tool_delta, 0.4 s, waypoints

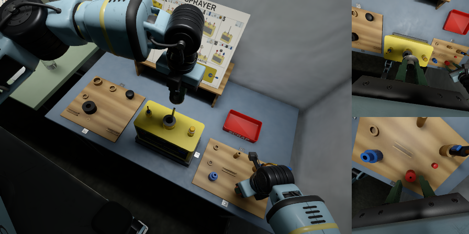R 297 706 84, 0 100 0, 94 0 33, 45. L 30 437 308, -1 100 -1, 90 0 -43, 19. Base. Camera 769, 5 88 47, 100 -6 0

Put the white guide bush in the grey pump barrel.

R500500500 L497500506499500501495 B500499500
